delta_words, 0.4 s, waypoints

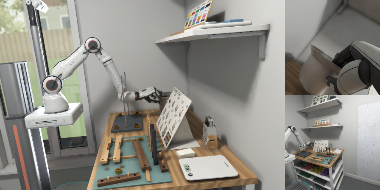R 97 415 1619, 67 70 25, 64 -71 29, 1, tips 23 60 173, 33 82 177, 9 82 177, -14 61 80, -31 60 73. Base. Camera 554, -2 21 98, 100 8 0

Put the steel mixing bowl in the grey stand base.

R left 10 up 29 away 42 tipnear 15 ccw 19 tipright 4 close 1t502524490i498486495m499484491r500500500l501499500 B500500500
